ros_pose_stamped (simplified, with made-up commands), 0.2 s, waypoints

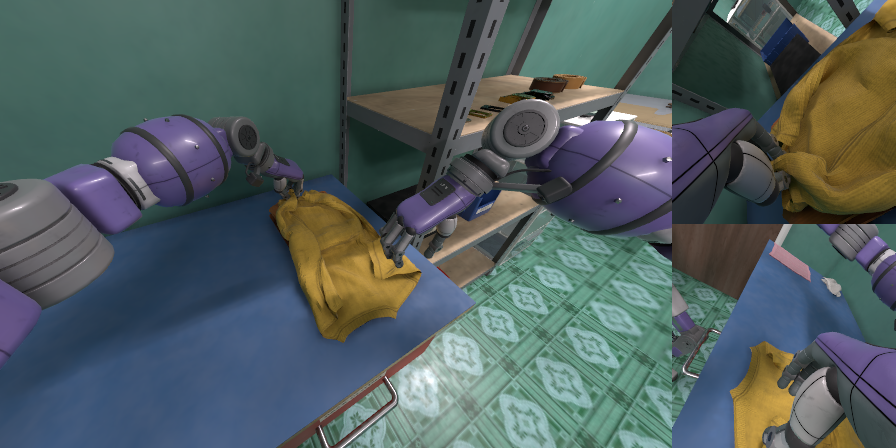R 416 -216 893, 0 0 -100, 0 100 0, 44, tips 15 17 124, 21 76 125, 4 77 126, -13 77 122. L 714 -18 847, 24 14 -96, -37 93 4, 0, tips 14 -51 120, 21 -61 126, 4 -54 123, -12 -53 122. Base. Head -14 41. Camera 200 -21 1192, 73 -19 -66, -25 -97 0
right_pose: {position: {x: 0.4157, y: -0.2162, z: 0.8930}, orientation: {x: 0.002, y: 1.000, z: 0.001, w: 0.000}}
right_gripper: {position: 0.0445}
right_thumb: {thumb_x: 0.0149, thumb_y: 0.0171, thumb_z: 0.1244}
right_index: {index_x: 0.0213, index_y: 0.0763, index_z: 0.1253}
right_middle: {middle_x: 0.0037, middle_y: 0.0769, middle_z: 0.1255}
right_ring: {ring_x: -0.0127, ring_y: 0.0773, ring_z: 0.1217}
left_pose: {position: {x: 0.7144, y: -0.0180, z: 0.8473}, orientation: {x: -0.184, y: 0.973, z: 0.045, w: 0.132}}
left_gripper: {position: 0.0000}
left_thumb: {thumb_x: 0.0138, thumb_y: -0.0509, thumb_z: 0.1197}
left_index: {index_x: 0.0206, index_y: -0.0609, index_z: 0.1258}
left_middle: {middle_x: 0.0041, middle_y: -0.0541, middle_z: 0.1234}
left_ring: {ring_x: -0.0123, ring_y: -0.0530, ring_z: 0.1218}
base: {forward: 0.0000, left: 0.0000, turn_left: 0.000}
head: {pan: -0.250, tilt: 0.720}

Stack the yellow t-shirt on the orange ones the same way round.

right_pose: {position: {x: 0.4158, y: -0.2160, z: 0.8927}, orientation: {x: 0.002, y: 1.000, z: 0.002, w: 0.000}}
right_gripper: {position: 0.0444}
right_thumb: {thumb_x: 0.0151, thumb_y: 0.0173, thumb_z: 0.1243}
right_index: {index_x: 0.0212, index_y: 0.0758, index_z: 0.1253}
right_middle: {middle_x: 0.0038, middle_y: 0.0762, middle_z: 0.1255}
right_ring: {ring_x: -0.0126, ring_y: 0.0767, ring_z: 0.1217}
left_pose: {position: {x: 0.7138, y: -0.0209, z: 0.8453}, orientation: {x: -0.179, y: 0.973, z: 0.047, w: 0.137}}
left_thumb: {thumb_x: 0.0203, thumb_y: -0.0778, thumb_z: 0.1024}
left_index: {index_x: 0.0199, index_y: -0.0337, index_z: 0.1135}
left_middle: {middle_x: 0.0049, middle_y: -0.0463, middle_z: 0.1198}
left_ring: {ring_x: -0.0123, ring_y: -0.0529, ring_z: 0.1218}
head: {pan: -0.252, tilt: 0.720}
